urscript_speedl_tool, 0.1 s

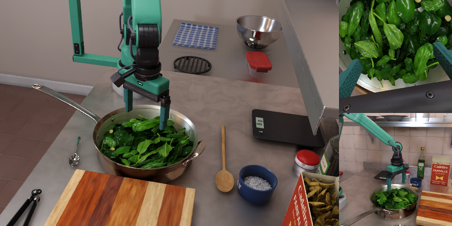R -31 522 767, 0 100 0, -79 0 61, 110. Camera 659, 3 55 83, 100 -6 0

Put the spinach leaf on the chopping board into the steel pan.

speedl(in_tool([0.000, 0.000, -0.100, 0.00, 0.00, 0.00]), a=5)
rq_move(0)
